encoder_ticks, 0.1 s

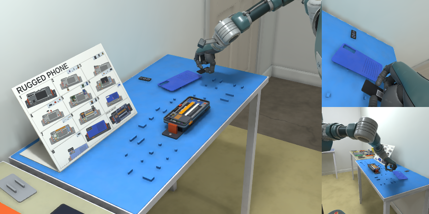R joints 72 95 -99 118 36 -65 97, 394 -476 71, 0 -2 -100, 60 -80 1, 12, tips 17 28 107, 18 65 107, 7 45 63, -10 43 56, -22 41 51. Torso joints 702. Base. Camera 456 1052 799, 7 -86 -50, -100 -6 -3
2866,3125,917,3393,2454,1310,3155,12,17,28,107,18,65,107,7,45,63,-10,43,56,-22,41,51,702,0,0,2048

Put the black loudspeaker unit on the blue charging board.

2852,3155,926,3418,2448,1438,3006,0,18,34,103,19,57,104,7,44,63,-10,44,55,-21,41,52,698,0,0,2048
